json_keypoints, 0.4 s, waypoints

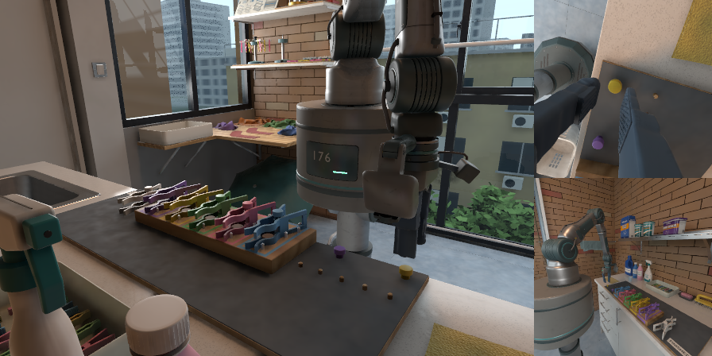R 428 273 72, 0 1 -100, 100 -2 0, 30. Base. Camera 967 414 347, -76 -58 -28, -60 80 -3
{"arm": {"points": [427.4, 272.6, 192.5, 403.1, 273.8, 72.4, 452.6, 272.9, 72.5]}, "base": [0.0, 0.0, 0.000]}

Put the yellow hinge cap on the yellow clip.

{"arm": {"points": [427.1, 273.3, 147.8, 402.4, 273.7, 27.8, 451.9, 272.5, 27.8]}, "base": [0.0, -0.1, 0.000]}
